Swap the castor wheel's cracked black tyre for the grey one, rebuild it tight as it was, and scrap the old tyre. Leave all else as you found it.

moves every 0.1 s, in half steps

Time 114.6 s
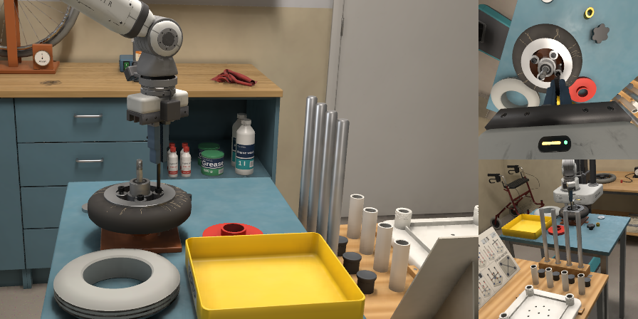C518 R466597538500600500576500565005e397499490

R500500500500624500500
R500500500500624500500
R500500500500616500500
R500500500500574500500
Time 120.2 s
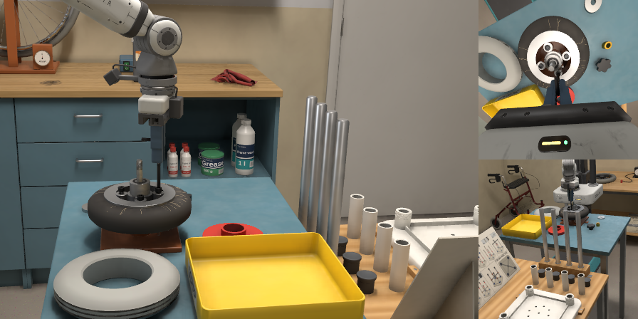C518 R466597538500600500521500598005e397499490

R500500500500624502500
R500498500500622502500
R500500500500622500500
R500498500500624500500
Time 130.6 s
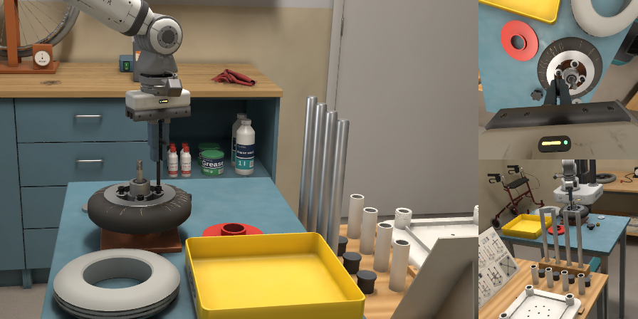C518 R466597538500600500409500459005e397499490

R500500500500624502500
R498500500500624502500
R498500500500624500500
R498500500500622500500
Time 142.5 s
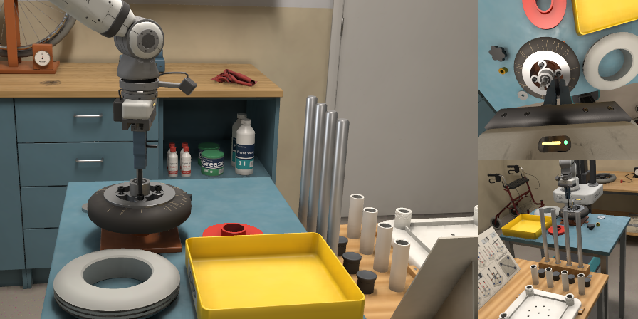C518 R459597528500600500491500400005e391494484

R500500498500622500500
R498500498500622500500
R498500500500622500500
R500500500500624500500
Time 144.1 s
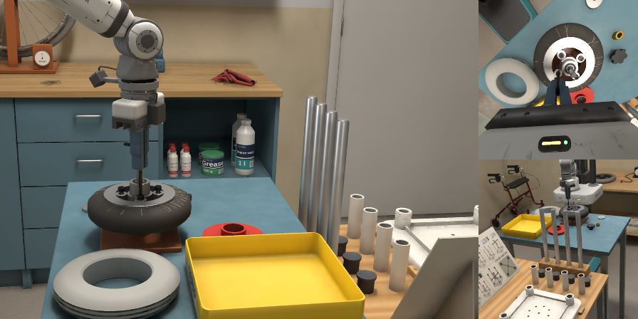C518 R459597528500600500544500590005e390494484

R500500500500624500500
R500498500500622502500
R500500500500622500500
R500500500500624500500
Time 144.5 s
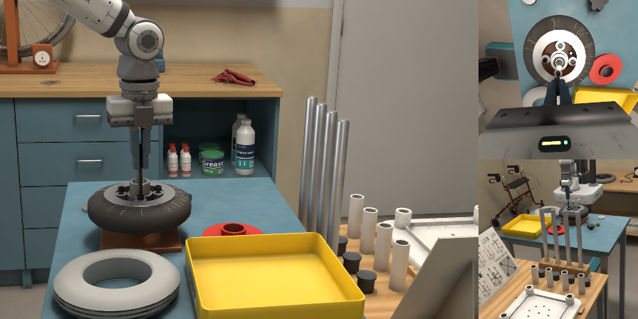C518 R459597528500600500597500524005e391494484

R500500500500616500500
R500502500500576500500
R500504500
R500508500
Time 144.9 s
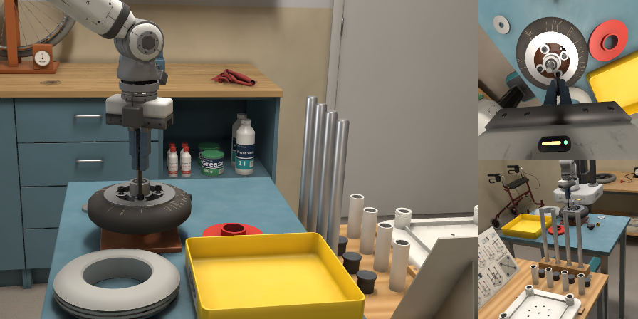C518 R459598528500600500598500479005e391494484

R500508500500500500500
R500506500
hold
hold
hold
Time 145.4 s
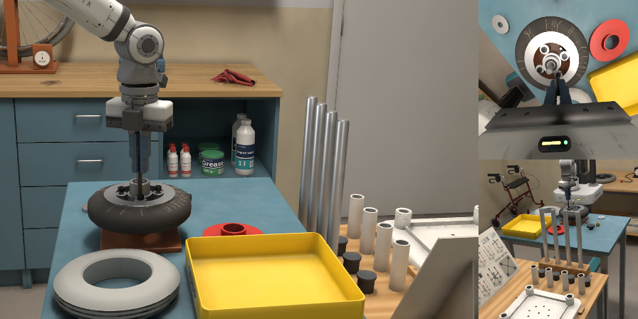C518 R459599528500600500598500479005e391494484

R500498500500452500500
R500498500500402500500
R500498500500378500500
R500498500500378500500
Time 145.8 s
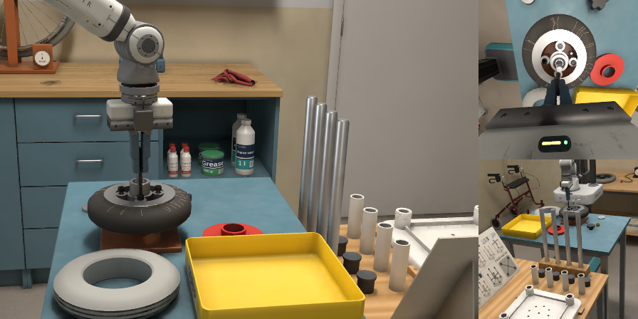C518 R459599528500600500590501543005e391494484

R500498500500378500500
R500498500500376498500
R500498498502376498500
R500498498502376500500
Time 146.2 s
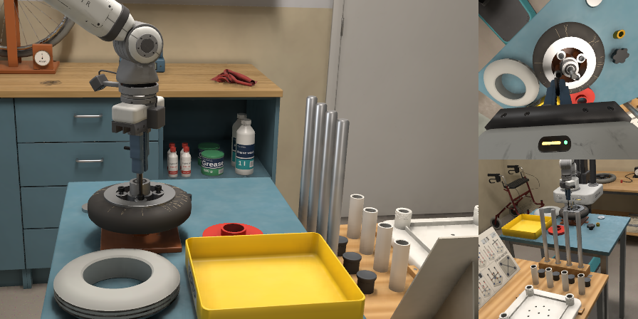C518 R459599528500600500525500597005e391494484

R500498500500376500500
R500500500498376500500
R500500500500376498500
R500500500500376500500
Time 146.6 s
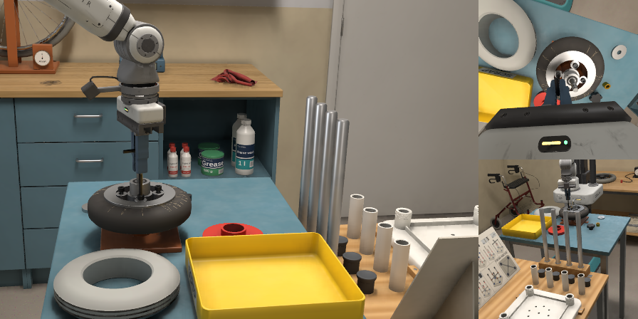C518 R459599528500600500441500581005e391494484

R500500500500376500500
R500500500500378500500
R500498500502378500500
R500498500500376500500
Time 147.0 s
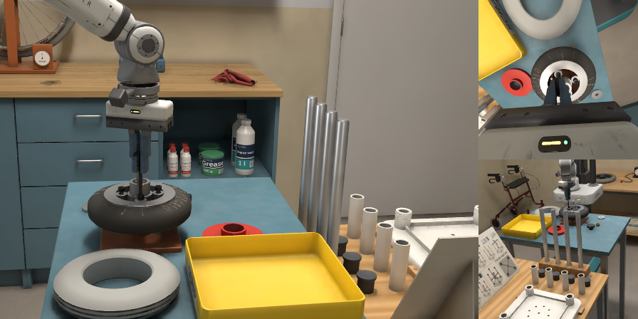C518 R459599528500600500402500517005e391494484

R500498500500376498500
R500498500500376498500
R500498500500376500500
R500498500500376500500
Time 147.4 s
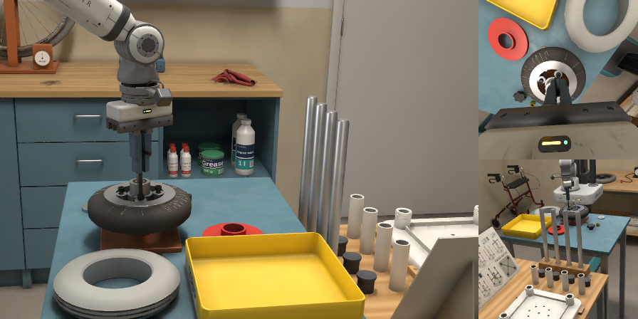C518 R459599528500600500432500427005e391494484

R498500500500376500500
R498500500500376500500
R498500500500376500500
R498498500500386500500
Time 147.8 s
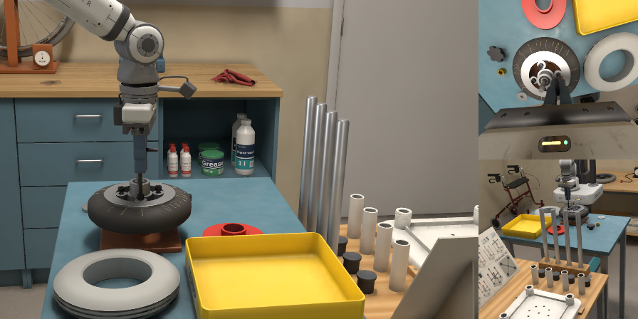C518 R459599528500600500512500401005e391494484

R498492500500426500500
R498486500500478500500
R500486500500542502500
R500494500500594502500
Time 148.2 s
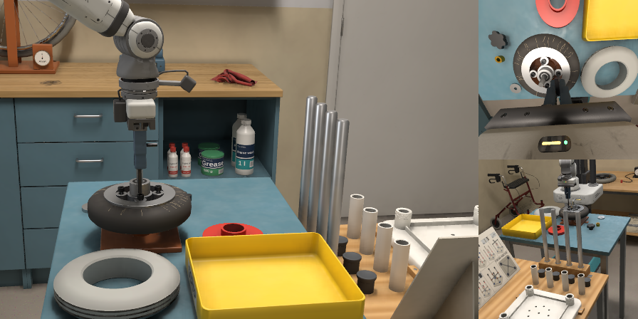C518 R459597528500600500513500401005e390494484

R500500500500618502500
R500500498500622500500
R500498498500622500500
R500500498500624500500
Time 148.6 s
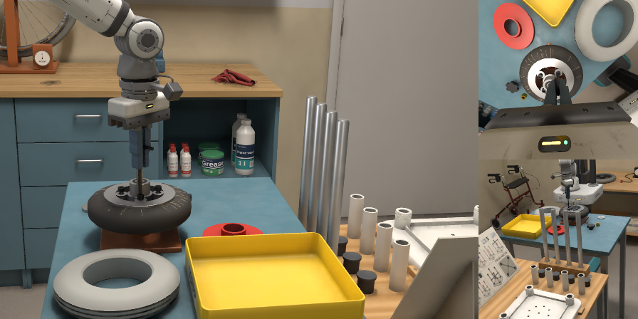C518 R459597528500600500441500419005e390494483

R500500500500624500500
R498500500500624500500
R498498500500624502500
R498500500500624502500
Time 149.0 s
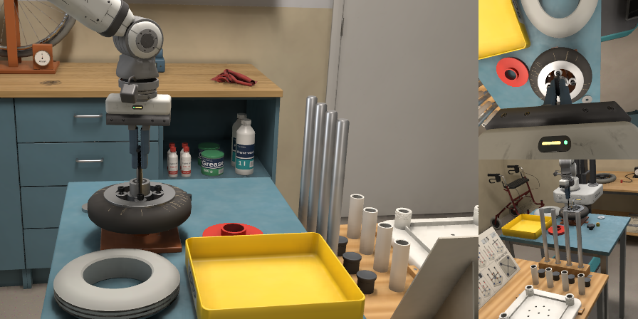C518 R459597528500600500400500505005e390493483

R500500500500622502500
R500500500500622500500
R500498500500624500500
R498500500500624500500
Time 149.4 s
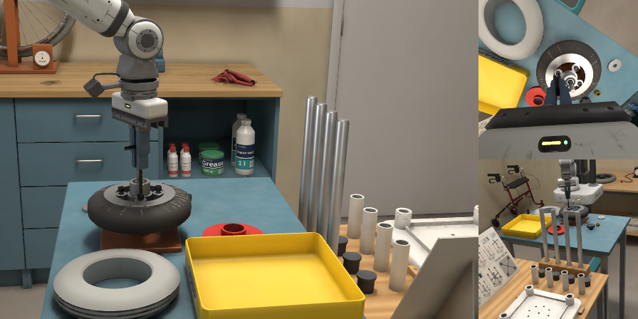C518 R459597528500600500440500580005e390494483

R498500500500624502500
R500500500500624502500
R500498500500624500500
R500500502500624500500
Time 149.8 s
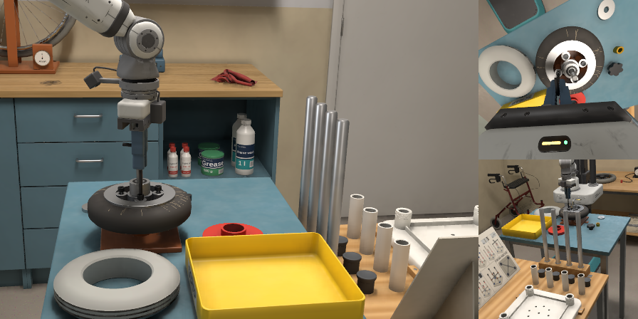C518 R459597528500600500524500597005e390494484

R500500502500624500500
R500500500500624500500
R500498500500622500500
R500498500500622500500
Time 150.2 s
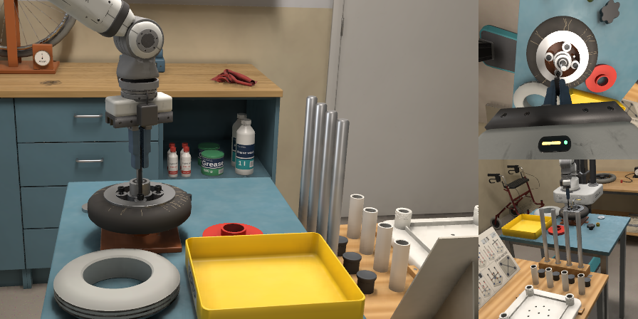C518 R459597528500600500590500544005e390494484

R500500500500624500500
R500502500500616500500
R500502500500574500500
R500504500500530500500
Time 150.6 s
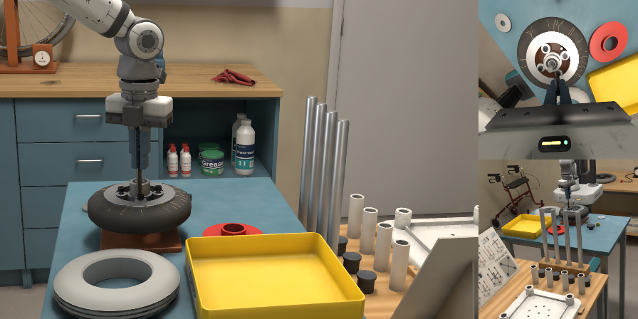C518 R459597528500600500598500480005e391494484

R500508500
R500508500
R500506500
hold
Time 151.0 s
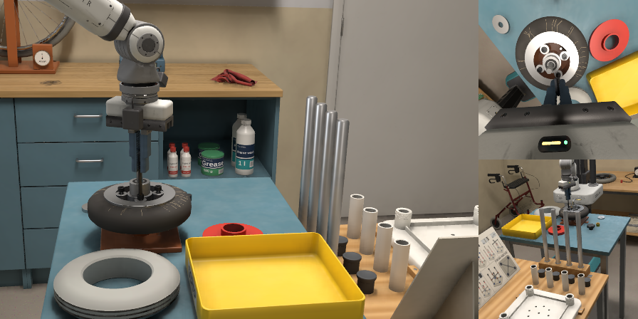C518 R459599528500600500598500479005e391494484

hold
hold
R500498500500452500500
R498498500500404500500
R498498500500380500500
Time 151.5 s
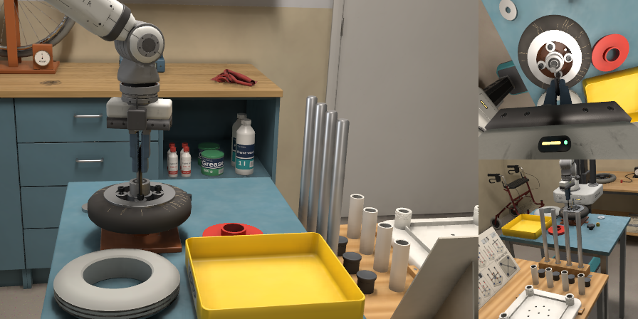C518 R459599528500600500599500511005e391494484

R498498498500376500500
R500498498500376500500
R500498498500376500500
R500498498500376500500
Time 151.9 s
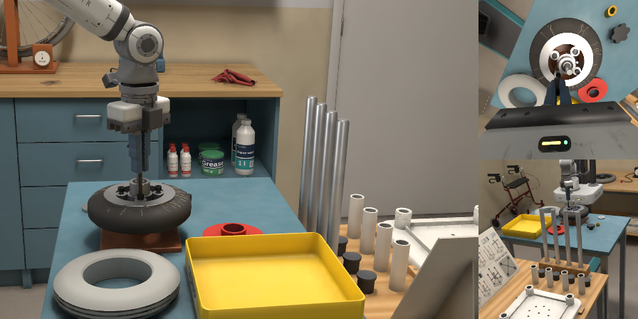C518 R459599528500600500555500584005e391494484

R500498500500376500500
R500498500500378500500
R500498500500376498500
R500498500500376498500
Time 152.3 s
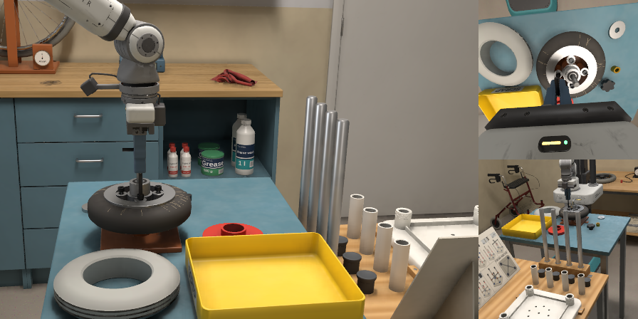C518 R459599528500600500470500596005e391494484

R500498500500376500500
R500498500500376500500
R500498500500376500500
R500498500502378500500
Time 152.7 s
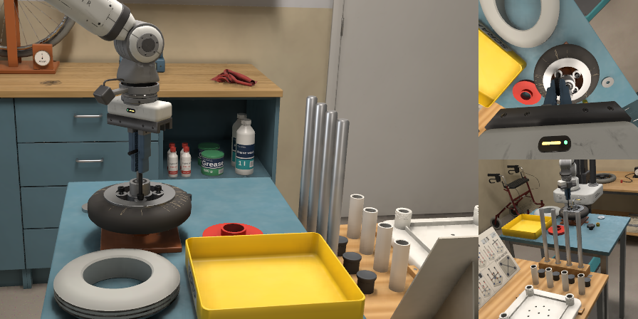C518 R459599528500600500407500538005e391494484

R500498500500378500500
R500498500500376500500
R500498500500376498500
R500498500502376500500
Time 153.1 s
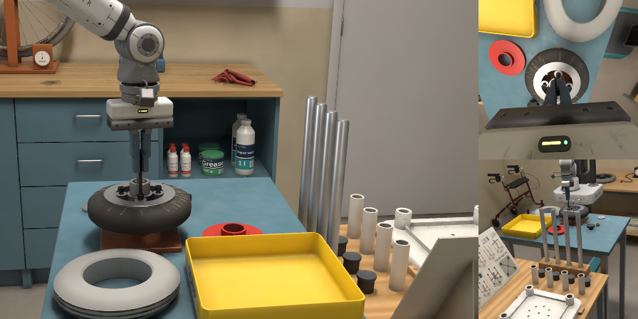C518 R459599528500600500412500453005e391494484

R500498500500376500500
R500498502500376500500
R500498502500376500500
R500498500500376500500
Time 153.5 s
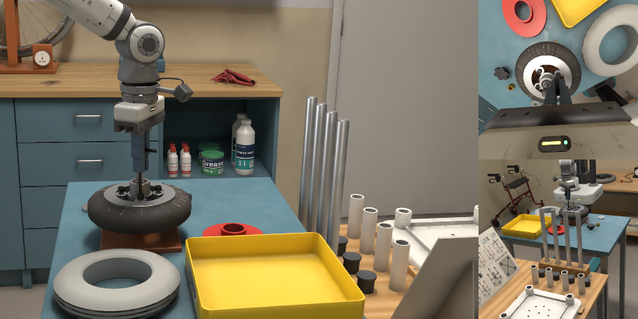C518 R459599528500600500480500402005e391494484

R498498500502384500500
R498492500502426498500
R498486500500478500500
R500486500500544500500
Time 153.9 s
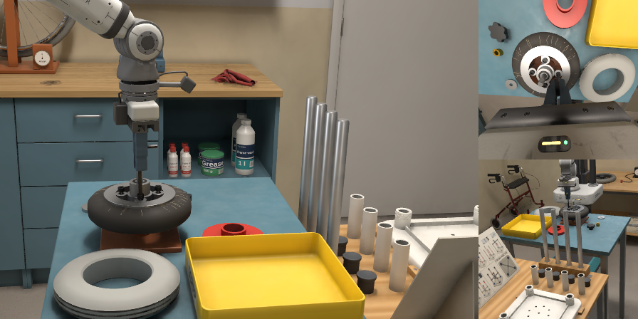C518 R459597528500600500533500405005e391494484

R500494500500594502500
R500500498500618500500
R500500498500622500500
R500500500500622500500
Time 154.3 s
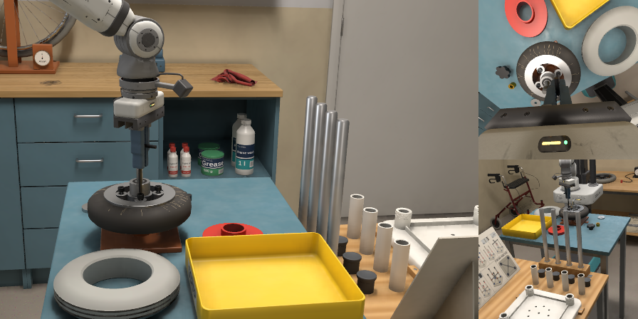C518 R459597528500600500460500408005e390493483

R500500500500624502500
R500500500500624502500
R498500498500624500500
R498500498500622500500
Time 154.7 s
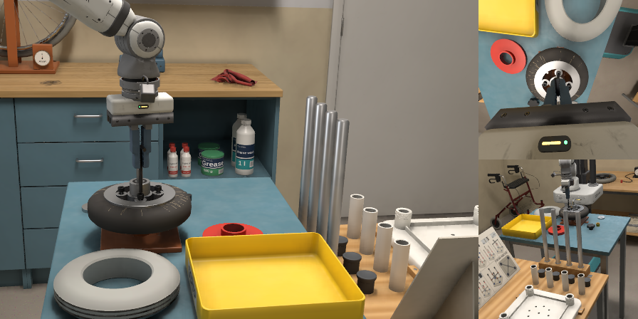C518 R459597528500600500404500473005e390494483

R498500500500622500500
R500498500500624502500
R500498500500624502500
R500500500500624500500
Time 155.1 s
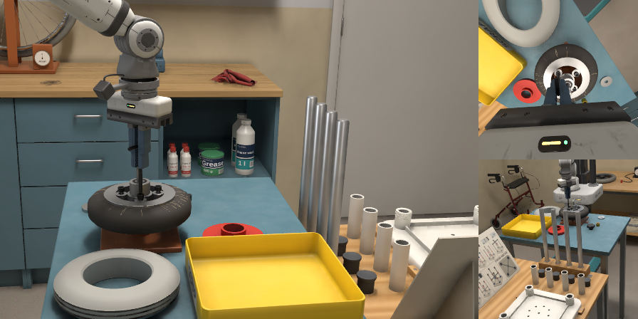C518 R459597528500600500417500556005e390494483

R498500500500624500500
R498500500500624500500
R500498500500624500500
R500500502500624500500
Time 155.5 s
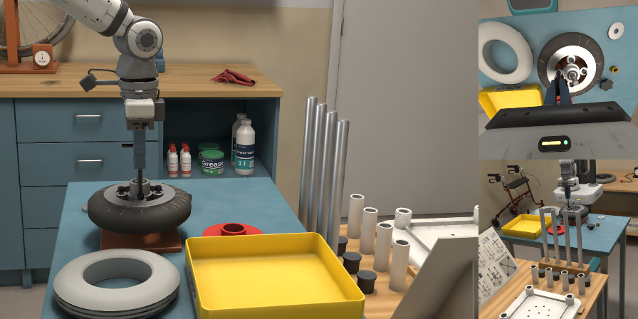C518 R459597528500600500491500600005e390493484

R500500502500624502500
R500500500502622500500
R500500500502622500500
R500498500500624500500
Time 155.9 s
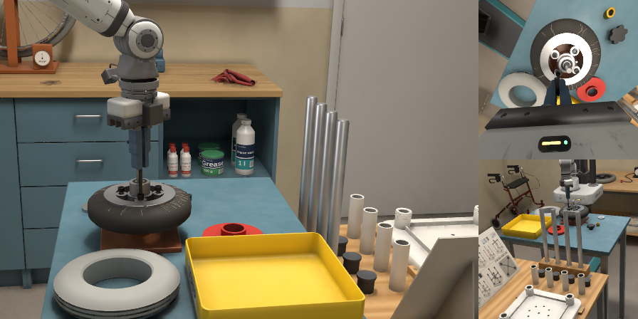C518 R459597528500600500571500571005e390493483

R500498500500624502500
R500500500500624500500
R500500500500616500500
R500502500500574500500
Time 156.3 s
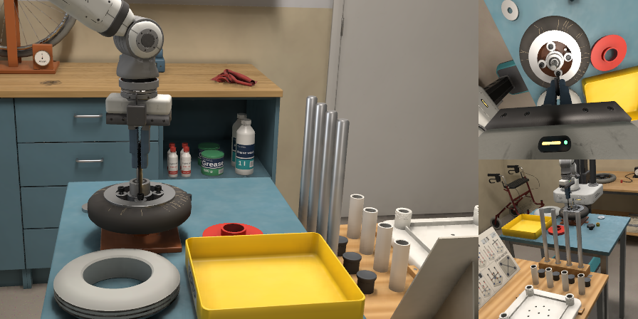C518 R459597528500600500600500492005e390494484

R500504500500530500500
R500508500
R500508500
R500506500
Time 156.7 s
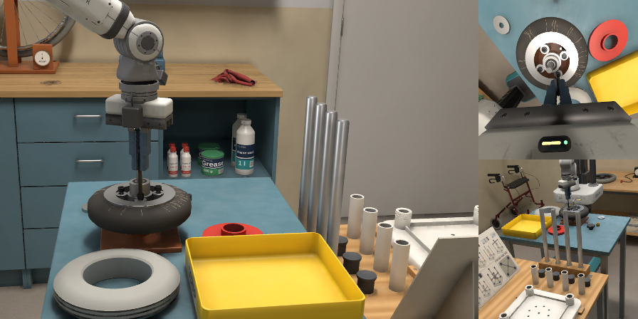C518 R459598528500600500598500479005e391494484

hold
R500500500
hold
R500500500500492500500
R500498500500452500500
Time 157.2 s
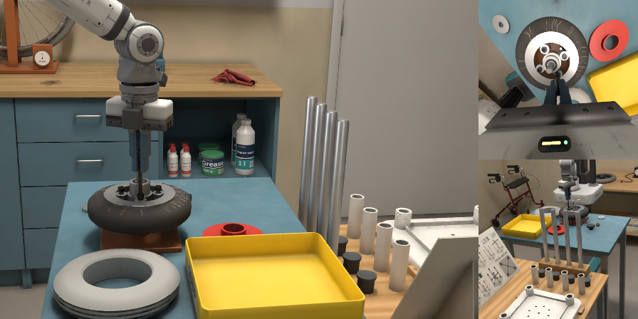C518 R459599528500600500598500481005e391494484

R500498500500408500500
R500498500500382500500
R498498500500378500500
R500498498500376498500
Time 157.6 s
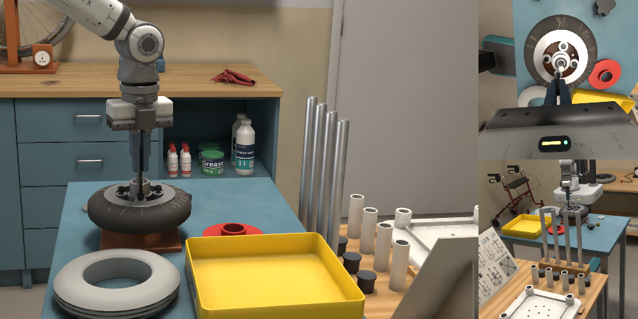C518 R459599528499600500585501552005e391494484

R500498498500376498500
R500498498500376500500
R500498500500376500500
R500498500500376500500
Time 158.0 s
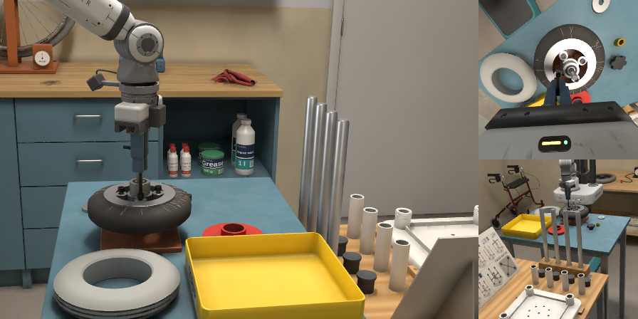C518 R459599528500600500514500599005e391494484

R500498500500376498500
R500498500500376498500
R500498500500378498500
R500498500500378500500
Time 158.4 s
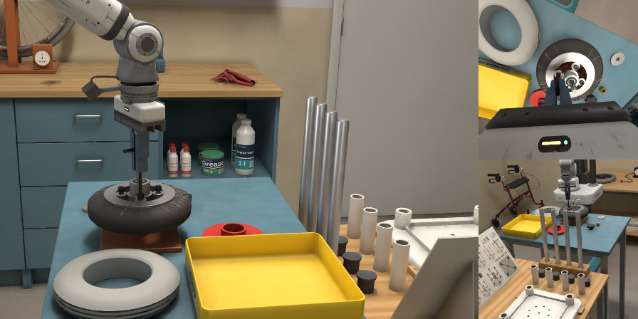C518 R459599528500600500433500574005e391494484

R500498500500376500500
R500498500500376500500
R500498500500376500500
R500498500500376500500
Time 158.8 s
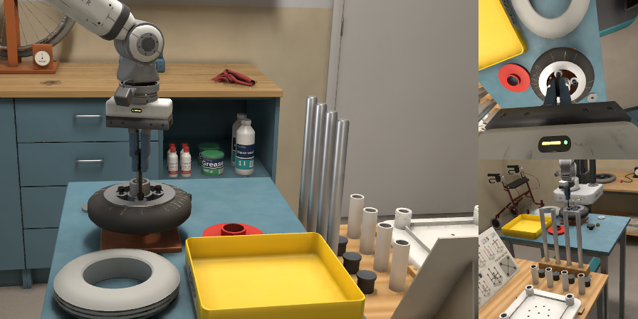C518 R459599528500600500400500495005e391494484

R500498500500376500500
R500498500500376500500
R500498500500376500500
R500498500500376500500
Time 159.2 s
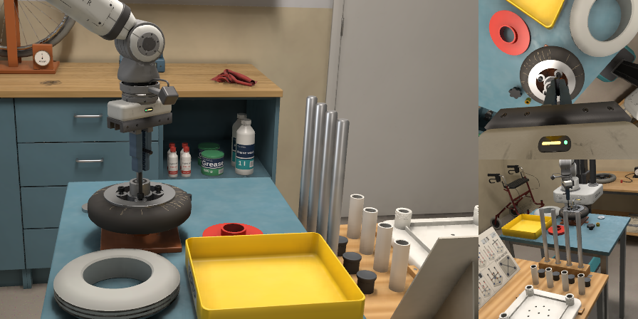C518 R459599528500600500440499420005e391494484

R500498500500378500500
R500500500500378500500
R498498500500384500500
R498492500500424500500
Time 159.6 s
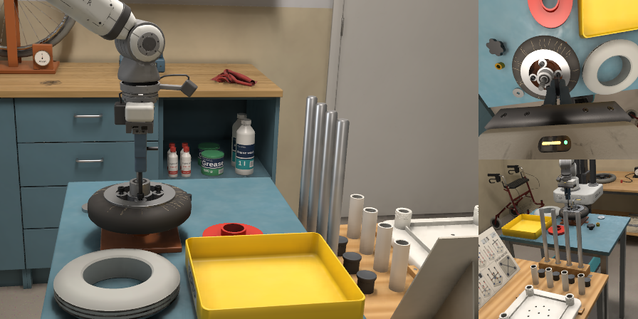C518 R459598528500600500521500402005e391494484

R498486500500478500500
R500486500502544500500
R500494498502594500500
R500500498500618500500
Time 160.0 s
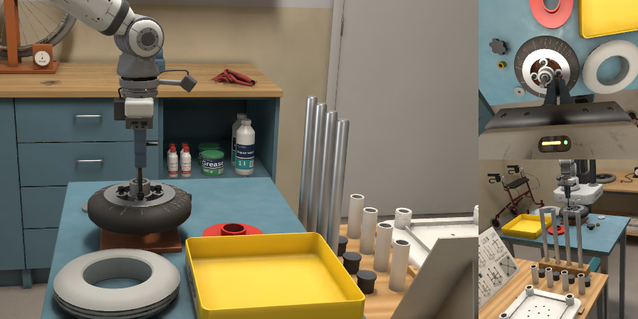C518 R459596528500600500502500400005e390493483

R500500498500622502500
R500500500500622500500
R500500500500624500500
R498500500500624500500
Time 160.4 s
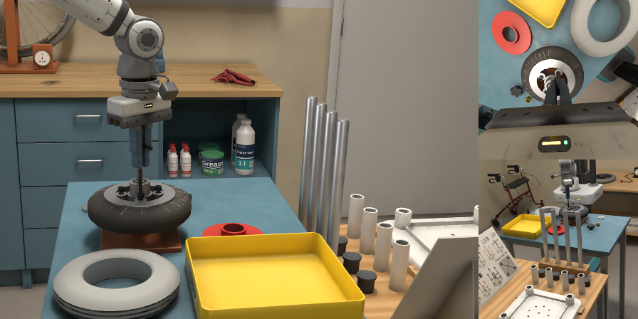C518 R459597528500600500425500434005e390493483

R498498500500624502500
R500498498500622502500
R500500500500622502500
R500500500500624500500
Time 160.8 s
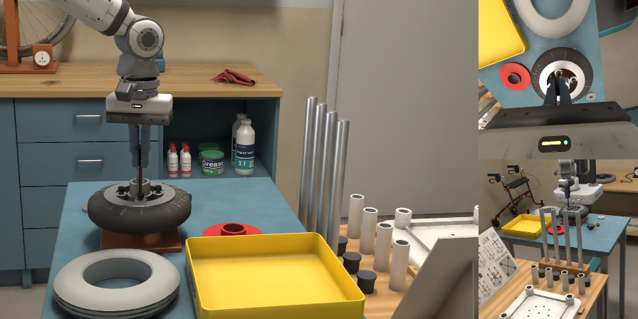C518 R459597527500600500401500516005e390493483

R498500500500624500500
R498500500500624500500
R498500500500624500500
R500498500500624500500
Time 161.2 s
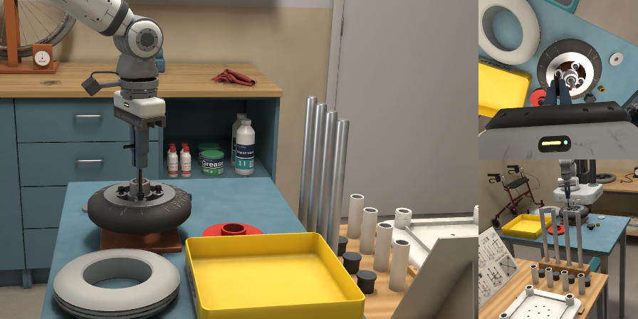C518 R459597528500600500449500586005e390493483

R500498500500624502500
R500498502502624502500
R500500502500622500500
R500500500500622500500
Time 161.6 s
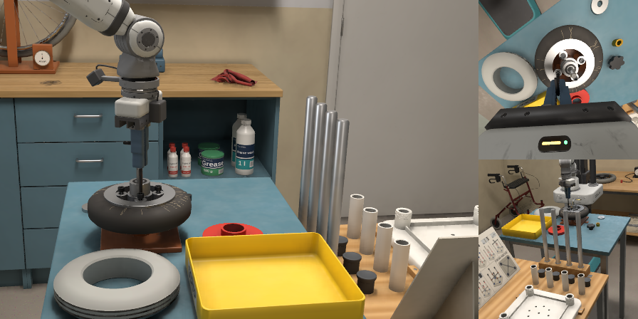C518 R459597528500600500534500594005e390493483

R500500500500624500500
R500500500500624500500
R500500500500624500500
R500500500500624500500
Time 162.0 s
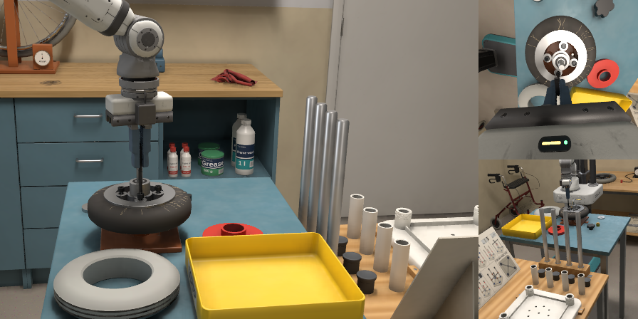C518 R459597528500600500594500534005e390494484

R500500500500616500500
R500502500500574500500
R500504500500530500500
R500508500
